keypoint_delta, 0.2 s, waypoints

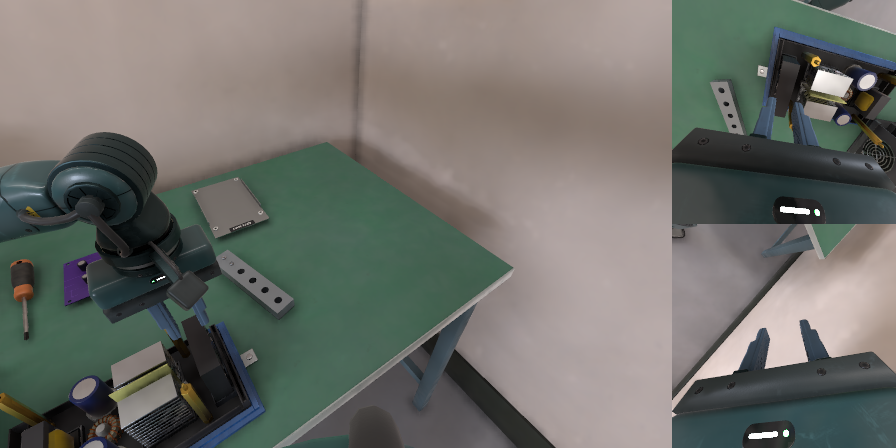R 438 229 149, 5 91 41, -12 -40 91, 43. L -187 349 219, 0 100 -1, -82 0 -57, 24. Base. Head 6 41. Camera 1299, 0 65 76, 100 0 0

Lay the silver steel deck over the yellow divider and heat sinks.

R500500500 L491496506506499505492499495 B500500500
